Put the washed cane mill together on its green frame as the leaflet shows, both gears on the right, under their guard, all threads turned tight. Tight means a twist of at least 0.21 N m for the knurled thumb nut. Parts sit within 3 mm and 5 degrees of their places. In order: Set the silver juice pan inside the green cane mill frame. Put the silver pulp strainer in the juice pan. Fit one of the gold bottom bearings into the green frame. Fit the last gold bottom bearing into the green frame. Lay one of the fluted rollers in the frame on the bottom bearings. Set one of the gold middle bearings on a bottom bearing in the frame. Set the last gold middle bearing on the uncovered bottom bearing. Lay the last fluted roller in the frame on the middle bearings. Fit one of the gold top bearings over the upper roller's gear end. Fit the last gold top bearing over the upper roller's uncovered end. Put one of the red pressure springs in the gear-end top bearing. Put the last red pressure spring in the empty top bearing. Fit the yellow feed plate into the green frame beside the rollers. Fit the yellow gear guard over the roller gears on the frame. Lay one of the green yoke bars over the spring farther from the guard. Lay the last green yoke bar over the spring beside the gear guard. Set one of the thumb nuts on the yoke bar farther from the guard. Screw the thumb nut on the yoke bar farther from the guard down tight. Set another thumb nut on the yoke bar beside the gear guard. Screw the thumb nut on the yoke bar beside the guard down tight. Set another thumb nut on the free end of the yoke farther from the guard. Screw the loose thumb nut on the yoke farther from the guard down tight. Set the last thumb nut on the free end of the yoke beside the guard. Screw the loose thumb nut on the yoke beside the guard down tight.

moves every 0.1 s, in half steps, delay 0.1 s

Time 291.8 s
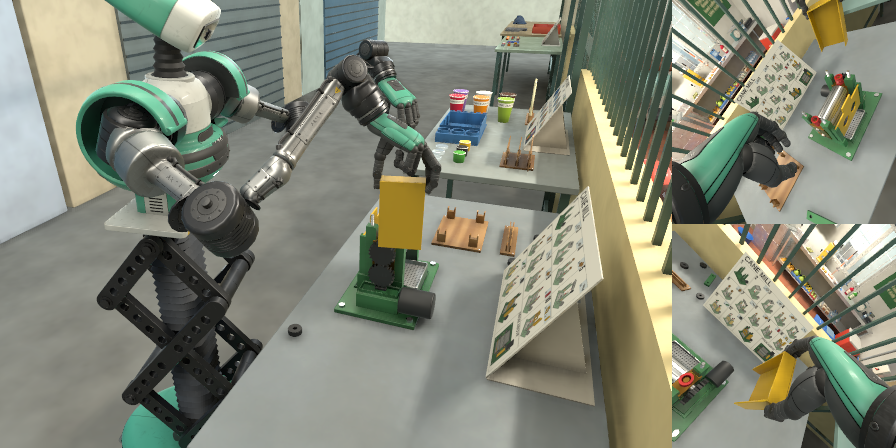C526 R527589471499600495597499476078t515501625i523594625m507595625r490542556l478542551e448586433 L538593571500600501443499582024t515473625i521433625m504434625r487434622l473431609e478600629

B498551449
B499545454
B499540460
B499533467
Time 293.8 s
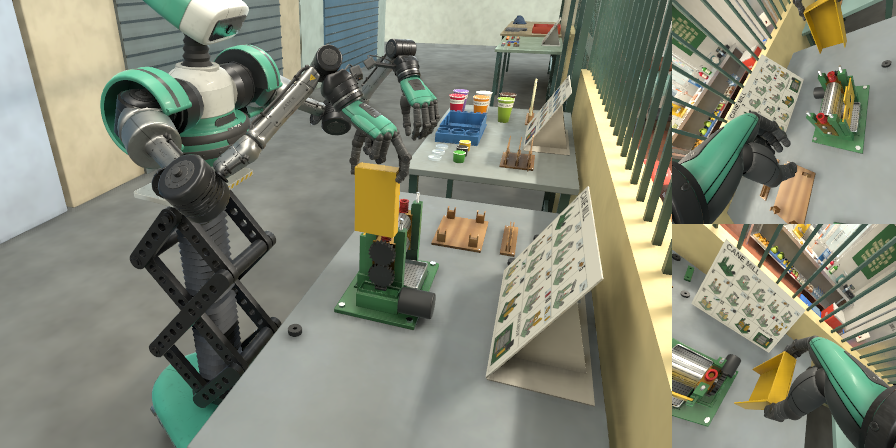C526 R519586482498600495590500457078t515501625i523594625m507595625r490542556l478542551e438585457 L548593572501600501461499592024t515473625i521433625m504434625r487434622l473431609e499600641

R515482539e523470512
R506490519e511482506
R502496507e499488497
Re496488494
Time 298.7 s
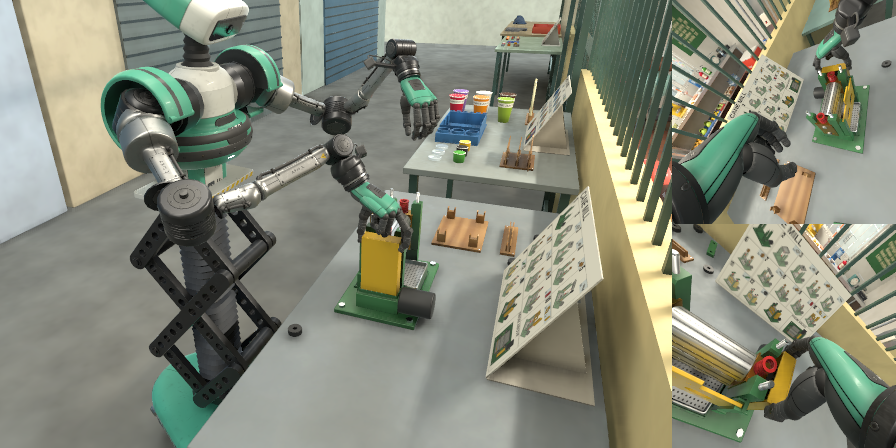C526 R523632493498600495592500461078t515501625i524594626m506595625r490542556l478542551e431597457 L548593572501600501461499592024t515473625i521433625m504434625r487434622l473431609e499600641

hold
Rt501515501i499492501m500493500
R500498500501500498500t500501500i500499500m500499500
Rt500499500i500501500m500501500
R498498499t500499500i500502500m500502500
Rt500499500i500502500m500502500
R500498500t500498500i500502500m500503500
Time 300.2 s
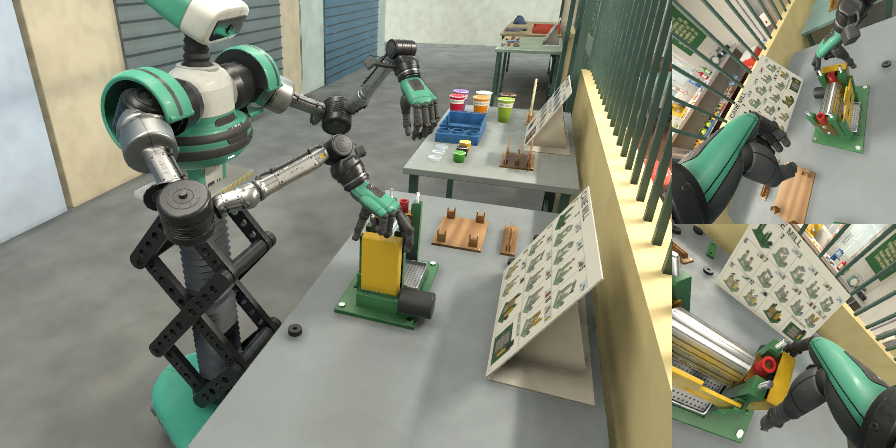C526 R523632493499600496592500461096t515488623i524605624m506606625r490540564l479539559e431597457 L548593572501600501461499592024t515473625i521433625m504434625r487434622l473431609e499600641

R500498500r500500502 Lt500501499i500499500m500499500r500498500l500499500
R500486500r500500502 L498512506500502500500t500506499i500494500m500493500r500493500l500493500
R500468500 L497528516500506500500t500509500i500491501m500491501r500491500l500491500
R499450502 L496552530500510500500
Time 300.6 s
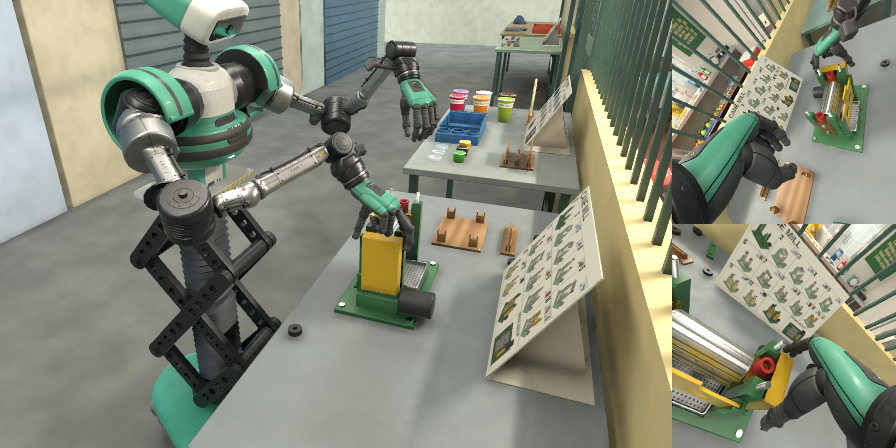C526 R523629493499600496592500461096t515488623i524605624m506606625r490540566l479539559e432596457 L548596573501600501463499593035t515478624i521428625m504428625r487428622l472425609e498602642

R499438502 L494574542500514500500
R496430494 L492588548499516502500i500499500
R489424484e504464489 L494592551499516502500
R480418472502502501500 L493594552500518500500
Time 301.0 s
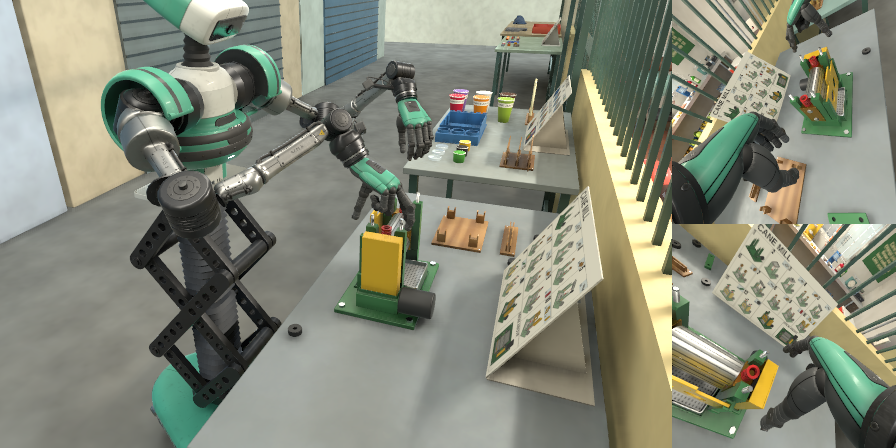C526 R522617492499600496592499461096t515488623i524605624m506606625r490540566l479539559e433593457 L547611582501600501472499596042t515482625i521424626m504425626r487424622l472422609e491607650

R473412461504504501500 L491596552500518500500
R469412454504506501500 L491596552500518500500
R467412453503504499500 L493596552502518501500
R465414453503504499500 L491596552502518501500
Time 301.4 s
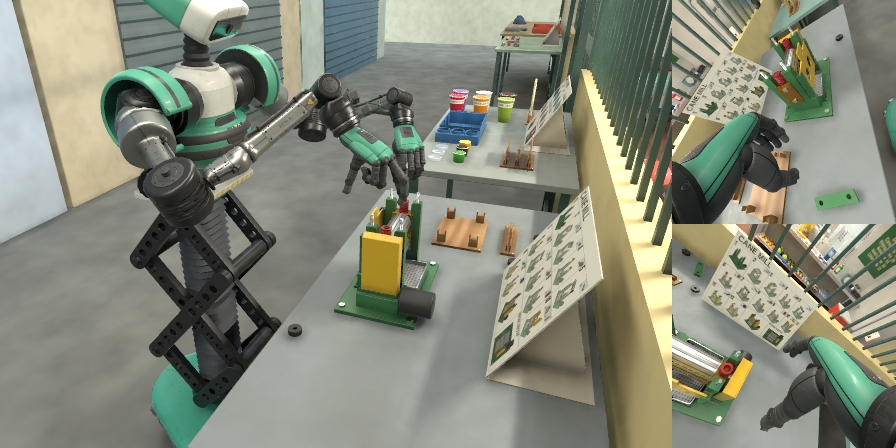C526 R517598484499600498591500458096t515488623i524605624m506606625r490540566l479539559e431585452 L545631593501600501486500599042t515482625i521424626m504425626r487424622l472422609e480611658

R464416450502504501500 L491594552502518501500
R468418451502504501500 L492592550500516500500
R470422456503504499500e484462486 L493586546500516500500
R476438465 L494570536502514501500
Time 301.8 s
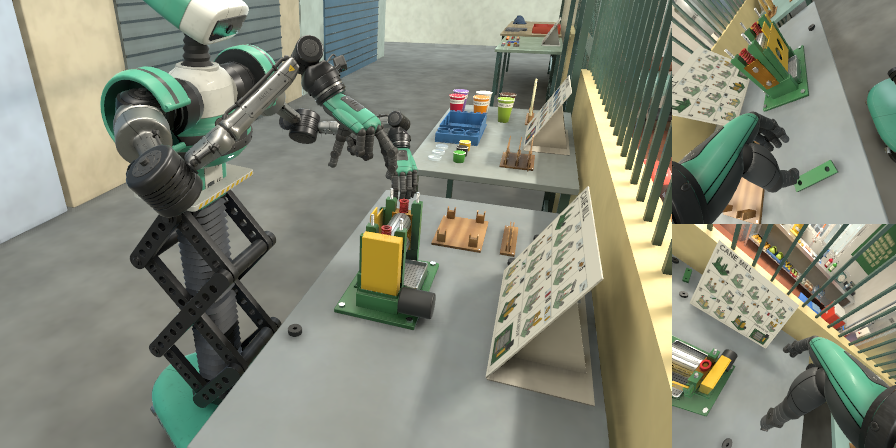C526 R509578473500600500590500455096t515488623i524605624m506606625r490540566l479539559e426577448 L543654605501600501500499600042t515482625i521424626m504425626r487424622l472422609e471615662

R483458475502502501500 L496548526502510501500
R492476487 L497526514
R497490495 L498510506
R498496499 L499502502
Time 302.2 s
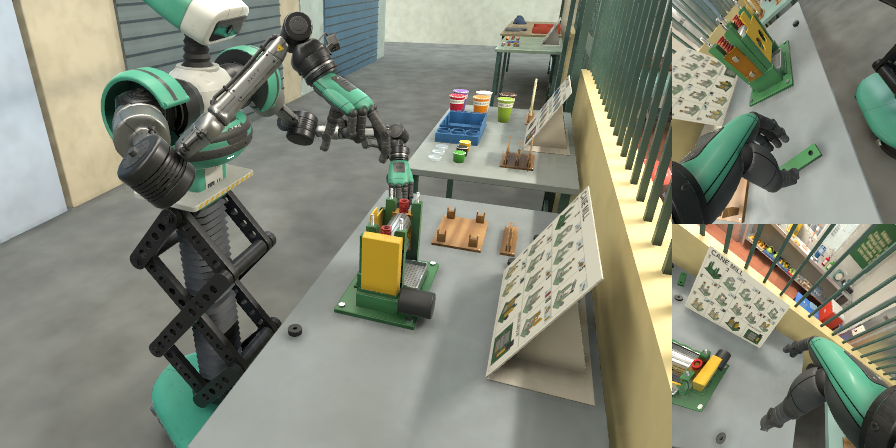C526 R507572469500600501589500455096t515488623i524605624m506606625r490540566l479539559e425574447 L543661608500600501505499600043t515482625i521424626m504425626r487424622l472422609e470616662

hold
hold
L504514499500502500500
L508528501
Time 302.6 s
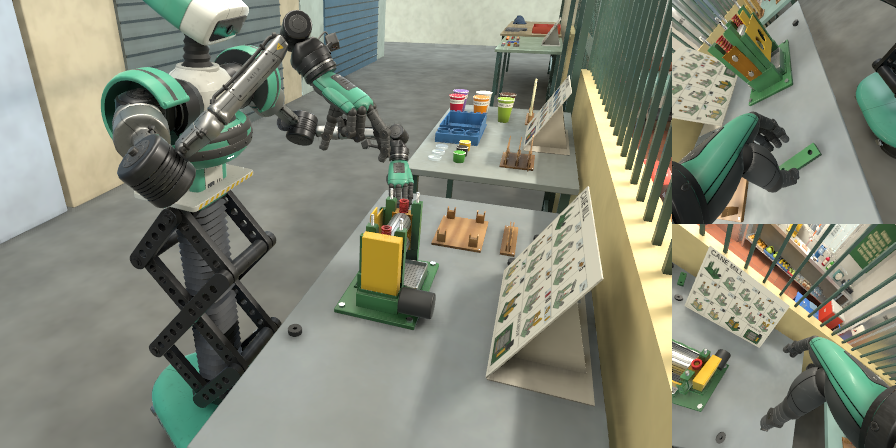C526 R506572469500600501589500455096t515488623i524605624m506606625r490540566l479539559e425574447 L543662608500600501505499600043t515482625i521424626m504425626r487424622l472422609e471616662

L508536503498502499500
L506536502
L502532501
L500526500
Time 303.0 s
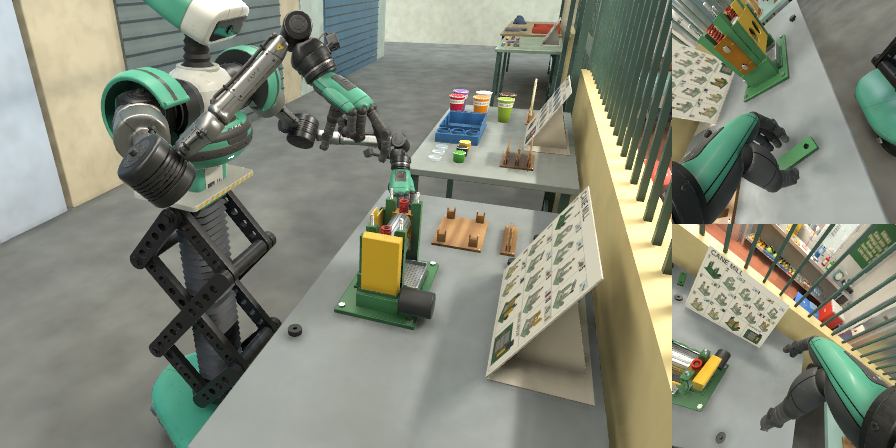C526 R507572469500600501589501455096t515488623i524605624m506606625r490540566l479539559e425574447 L545669609501600500506500600043t515482625i521424626m504425626r487424622l472422609e471618659

L498516499
hold
L500500500
Lt500496500i500504500m500504500r500503500l500503500
Lt500491500i500510500m500510500r500509500l500508500
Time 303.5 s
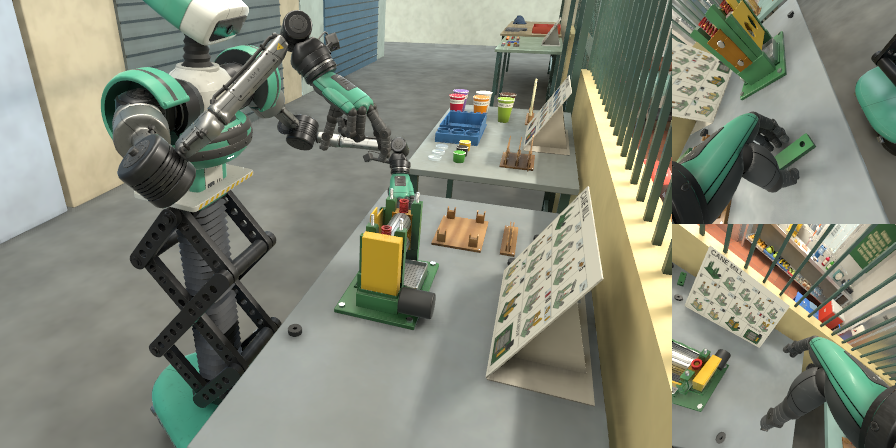C526 R507572469500600501589501455096t515488623i524605624m506606625r490540566l479539559e425574447 L545672609501600500506500600042t515482625i521424626m504425626r487424622l472422609e471619659

Lt500487500i500513500m500513500r500513500l500512500
Lt500488500i500513500m500512500r500513500l500512500
Lt500495499i500507499m500507499r500506500l500505500
Lt500496498i499504498m501502498r500506499l500506500
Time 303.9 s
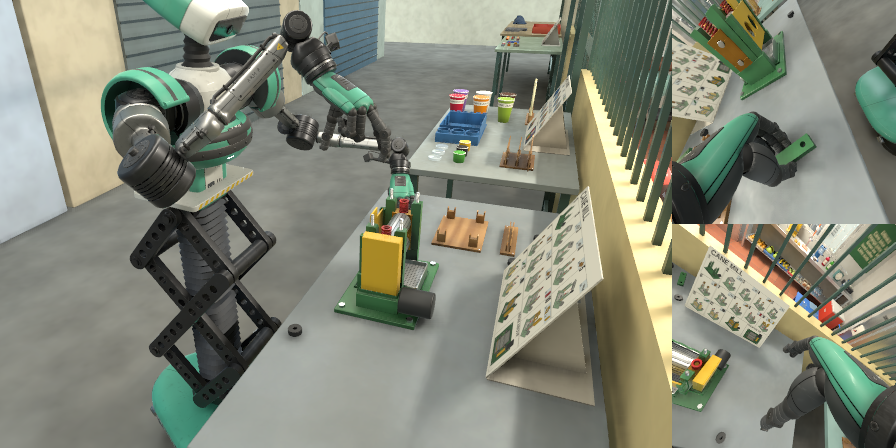C526 R507572469500600501589501455096t515488623i524605624m506606625r490540566l479539559e425574447 L545671609501600500506500600021t515472625i521435626m503436626r487437622l472434609e471619659

Lt501486495i499507497m501503497r500502499l500505500
Lt502477493i499510497m501504498r500503499
Lt502476492i500511496m500505498r501503499
Li500513496
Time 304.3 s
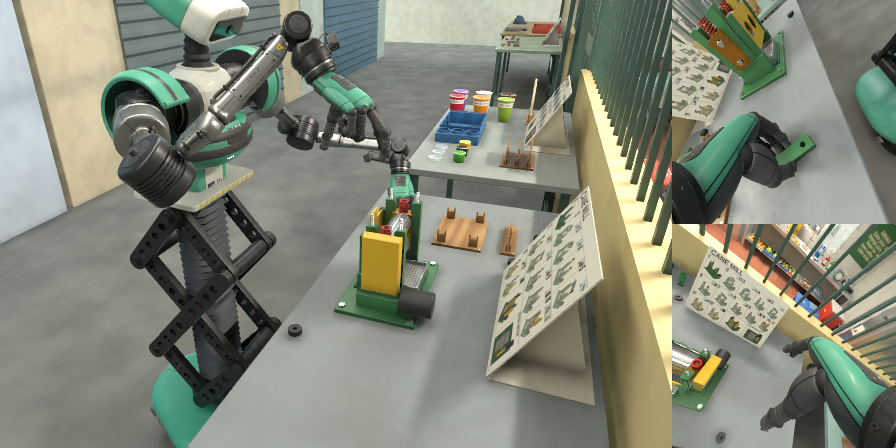C526 R507572469500600501589501455096t515488623i524605624m506606625r490540566l479539559e425574447 L545672609501600500506500600019t516471624i521437626m504438625r487439622l472440609e471619659

Lm500506498
hold
hold
L501482498500502500500
L500464494
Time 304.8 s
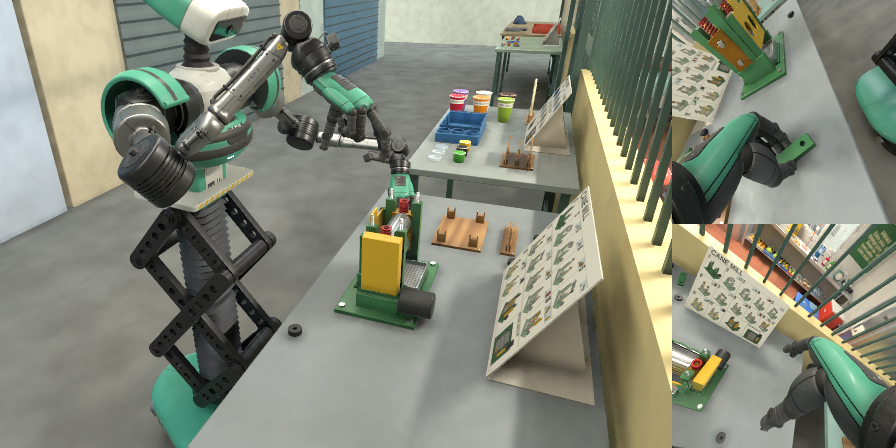C526 R507572469500600501589501455096t515488623i524605624m506606625r490540566l479539559e425574447 L545671609501600500507500600019t516470624i522436626m504437625r488439622l472441609e471618659

L504448474500504500500
L505440453500506500500
L508430433500510500500
R501500498 L507426422500512500500
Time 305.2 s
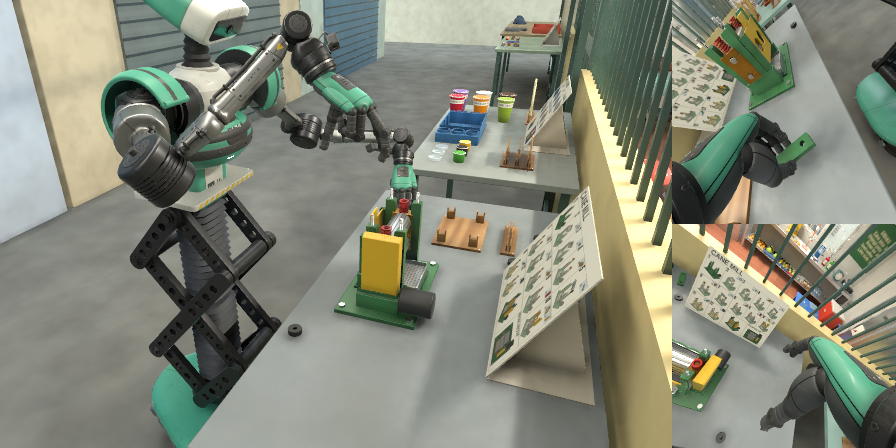C526 R507572469500600500589501455096t515488623i524605624m506606625r490540566l479539559e425574447 L545660602501600500510499599019t516470624i522436626m504437625r488440622l472441609e474617658

L504424419500512500500
L499424420500510500500
L497424421500510500500
L497424421497512501500
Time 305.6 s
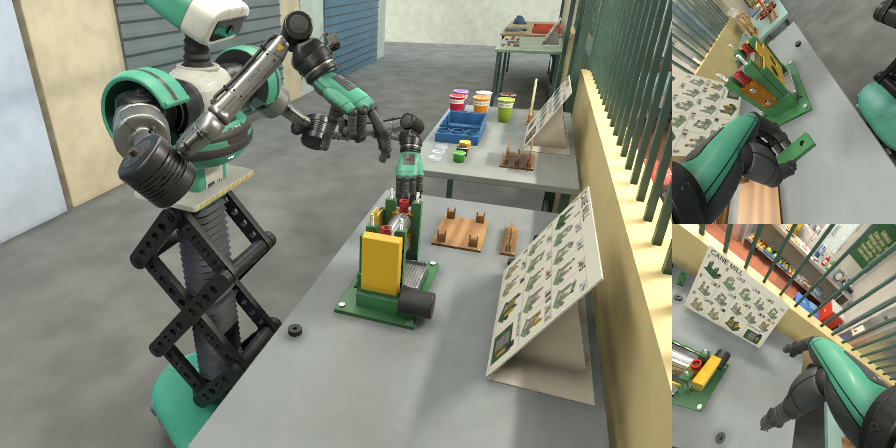C526 R507572469500600501589501455096t515488623i524605624m506606625r490540566l479539559e425574447 L546645585501600501518499598019t516470624i522436626m504437625r488440622l472441609e483615650

L495424420497512501500t500478493
L493424420500510500500
L489426418500510500500
L487428418498512499500
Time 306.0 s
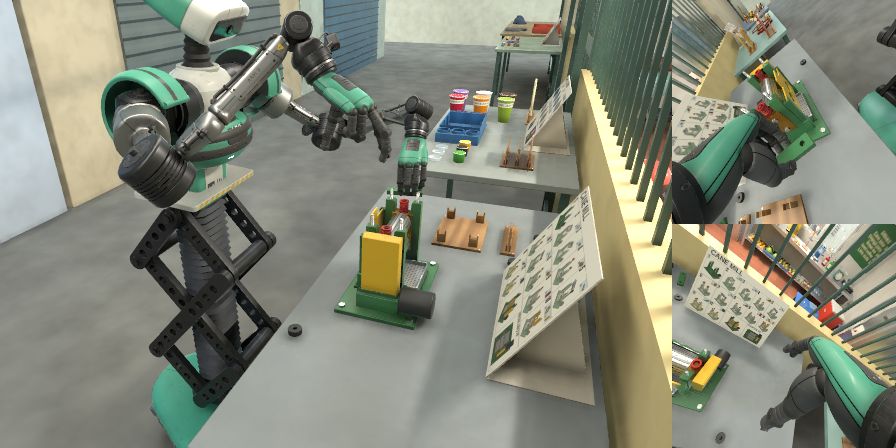C526 R507572469500600500589501455096t515488623i524605624m506606625r490540566l479539559e425574447 L545627566500600501527499596019t516470624i522436626m504437625r488440622l472441609e495611635

L485430417498514499500
L484432415500514500500
L484442415500516500500
L484456421500516500500
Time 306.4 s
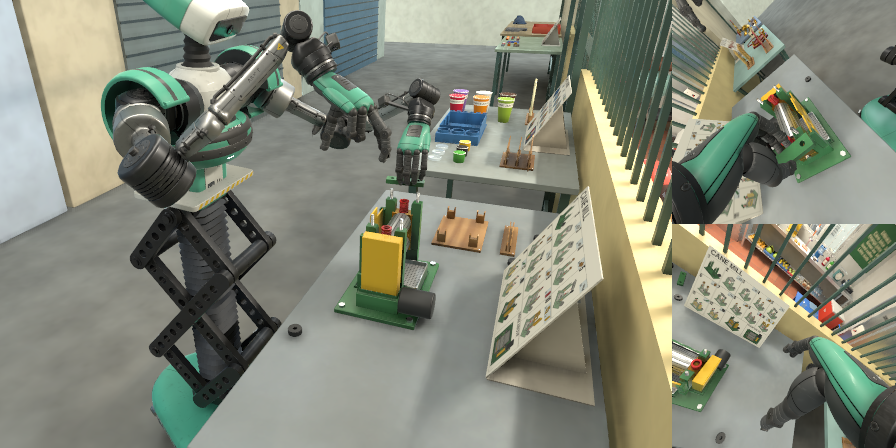C526 R507572469500600500589501455096t515488623i524605624m506606625r490540566l479539559e425574447 L542613548500600501538499593019t516470624i522436626m504437626r488440622l472441609e502604619

L487482443498512499500
L492504468498508499500
L496510488
L499502496
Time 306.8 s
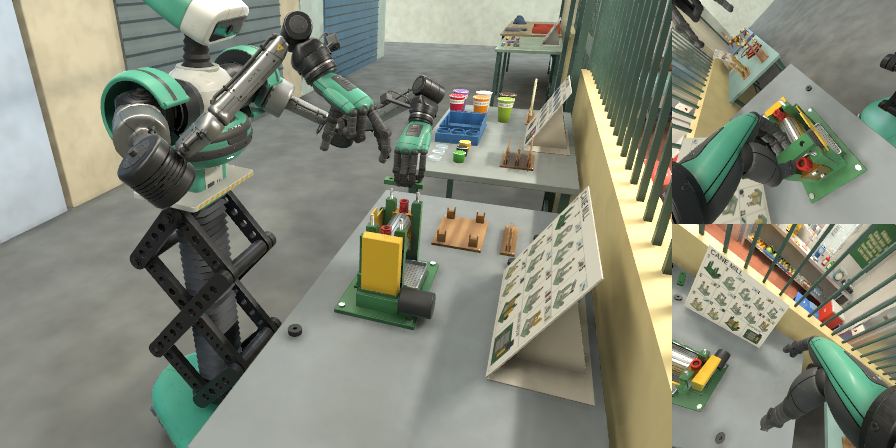C526 R507572469500600501589501455096t515488623i524605624m506606625r490540566l479539559e425574447 L540612539500600500544500590019t516470624i522436626m504437626r488440622l472441609e503601612

hold
hold
L498500499
hold
